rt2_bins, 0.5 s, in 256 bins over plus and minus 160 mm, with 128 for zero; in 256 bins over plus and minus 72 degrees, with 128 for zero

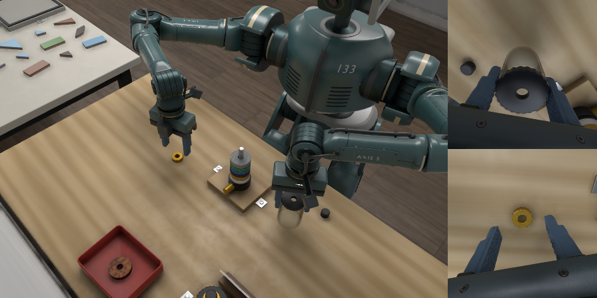R 409 -258 871, 0 1 -100, -4 100 1, 58. L 424 87 887, 0 0 -100, 39 -92 0, 57. Base. Camera 943 215 1639, -57 -35 -74, -53 85 1

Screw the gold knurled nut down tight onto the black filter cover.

0 128 128 104 128 128 128 158 127 120 211 128 128 128 133 128 128 128
